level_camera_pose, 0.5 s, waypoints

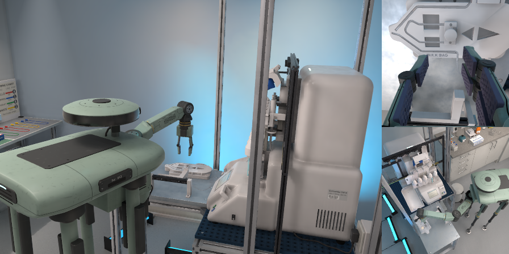R -24 645 1723, 0 100 0, 98 0 -20, 48. Base. Camera 785, 0 28 96, 100 -2 0
R494661681500600500598500480048 B500500500

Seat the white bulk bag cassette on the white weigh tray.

R494661680500600500598500480048 B524500500
